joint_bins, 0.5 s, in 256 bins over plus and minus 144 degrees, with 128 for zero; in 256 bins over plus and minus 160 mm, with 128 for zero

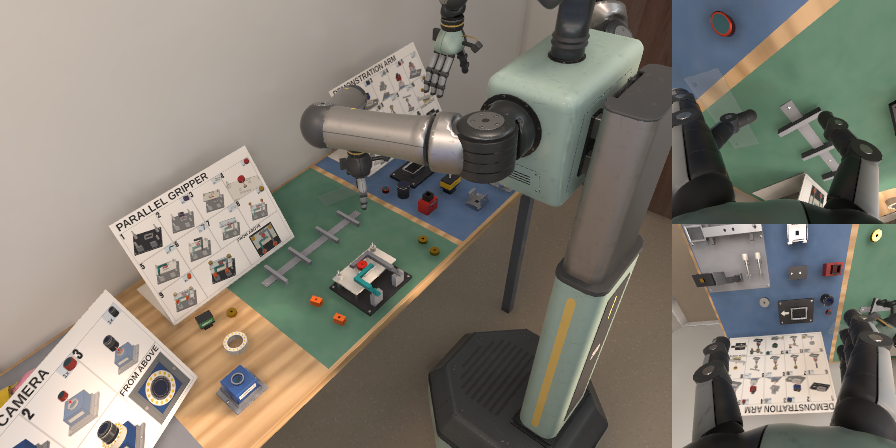R joints 138 37 -123 122 -70 31 79, 447 -189 343, 0 0 -100, 0 100 0, 126, tips 0 -75 145, 23 74 147, 0 74 147, -23 74 147. L joints 87 20 -107 85 -72 -1 116, 540 100 68, -1 1 -100, -78 63 2, 71, tips 0 50 145, 23 -99 132, 0 -38 140, -23 -102 129. Torso joints 767. Base. Camera -354 990 1098, 56 -49 -67, -71 -69 -9

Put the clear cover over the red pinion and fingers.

128 128 128 128 128 128 128 255 128 128 128 128 128 128 128 128 128 128 128 128 125 112 127 98 128 135 131 112 128 122 119 128 128 128 128 130 124 128 128 128 129 128 128 128
